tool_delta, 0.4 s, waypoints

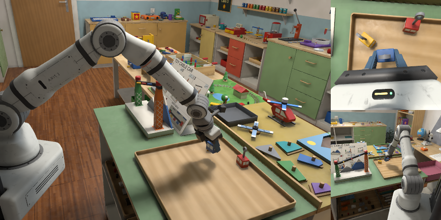R 211 592 914, 38 89 26, 55 1 -83, 43. Base. Camera 668, 2 43 90, 100 -4 0

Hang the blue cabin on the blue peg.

R469380425499491505490 B500500500
